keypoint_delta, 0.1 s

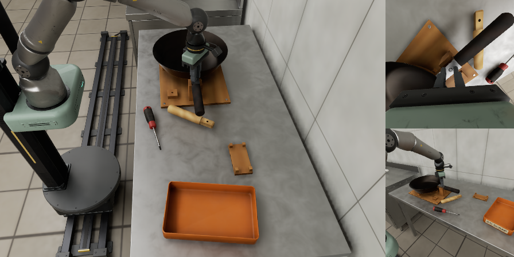R 14 683 846, 0 100 0, -54 0 -84, 18. Base. Camera 801, 0 76 65, 100 0 0

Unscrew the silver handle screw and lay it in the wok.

R500499500513500486487500514 B500500500
